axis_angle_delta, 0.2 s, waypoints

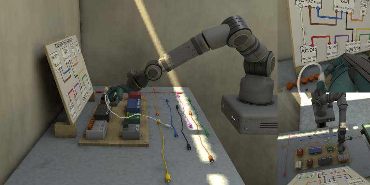R 660 146 119, 48 39 -79, 66 -75 3, 3, tips 15 28 90, 15 49 92, 5 37 53. Base. Camera 536 1273 470, 1 -97 -26, -100 -1 1

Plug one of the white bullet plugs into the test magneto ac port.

position: 1.2 2.0 -3.4; rotation: 0.81 -0.42 -0.40 3.9; gripper: 0.0; thumb: 0.2 1.5 -0.8; index: 0.3 -1.4 -0.9; middle: 0.0 0.0 0.0
base: 0.0 0.0 0.0
